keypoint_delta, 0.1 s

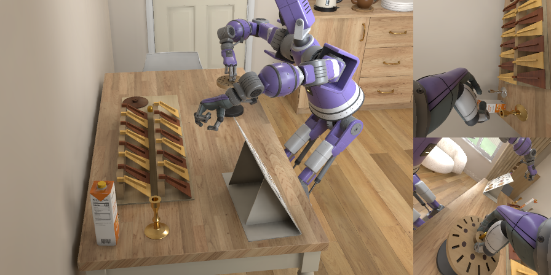R 128 961 2252, -2 100 -2, 14 -1 -99, 24, tips 16 27 124, 24 66 125, 6 66 125, -10 43 55. L -6 813 1458, -39 78 -50, 85 9 -53, 9, tips 17 -29 107, 18 -64 107, 6 -43 75, -10 -40 66. Base. Camera 1147, 0 50 86, 100 -1 0

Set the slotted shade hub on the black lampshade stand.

R500503499499500505500500496t500499500i500501500m500502500r500500500 L500501500504500497496500502t500500500i500500500m500500500r500500500 B500500500
